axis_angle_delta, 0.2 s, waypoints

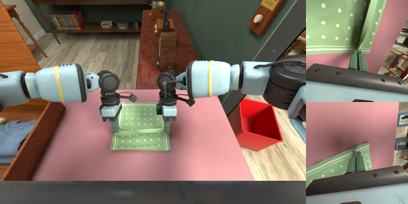R 420 -59 47, -47 -1 -88, -88 -2 47, 2. L 420 155 46, -46 -3 -88, -88 -2 47, 2. Base. Head 0 52. Camera 184 0 535, 62 0 -79, 0 -100 0

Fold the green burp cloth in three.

right position: 0.8 -0.1 -1.5; rotation: -0.17 0.98 0.01 1.6; gripper: 0.0
left position: 0.9 0.1 -1.5; rotation: 0.04 1.00 -0.03 2.0; gripper: 0.1
base: 0.0 0.0 0.0
